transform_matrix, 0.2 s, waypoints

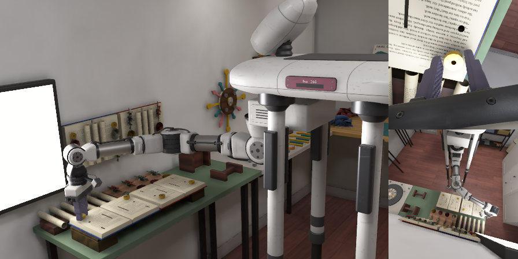R 742 410 87, 0 0 -100, -47 88 0, 31. Base. Camera -456 1153 723, 64 -73 -25, -76 -65 -5
matrix: -0.883 -0.470 0.004 0.742 -0.470 0.883 0.001 0.410 -0.004 -0.001 -1.000 0.087; gripper: 0.031
base: 0.000 0.000 0.000

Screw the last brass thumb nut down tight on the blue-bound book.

matrix: -0.522 -0.853 0.003 0.742 -0.853 0.522 0.003 0.410 -0.004 -0.001 -1.000 0.086
